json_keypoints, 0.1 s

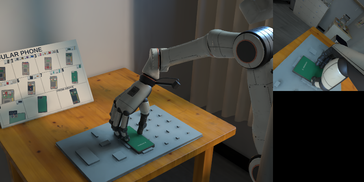R 490 269 795, 0 1 -100, -25 97 1, 43, tips 22 35 176, 30 99 178, 6 99 178, -17 99 173, -39 102 155. Camera -494 671 1511, 82 -35 -45, -39 -92 0
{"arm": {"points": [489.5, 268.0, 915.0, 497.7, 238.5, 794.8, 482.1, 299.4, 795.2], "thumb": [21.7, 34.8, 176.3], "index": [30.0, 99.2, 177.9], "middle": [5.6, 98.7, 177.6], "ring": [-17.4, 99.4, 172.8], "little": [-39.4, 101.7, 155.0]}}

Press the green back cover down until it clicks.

{"arm": {"points": [489.2, 267.6, 904.5, 495.3, 246.4, 784.4, 483.8, 290.7, 784.7], "thumb": [21.6, 40.9, 175.2], "index": [29.9, 95.6, 176.9], "middle": [5.6, 96.7, 177.6], "ring": [-17.5, 99.6, 172.9], "little": [-39.3, 102.3, 155.0]}}
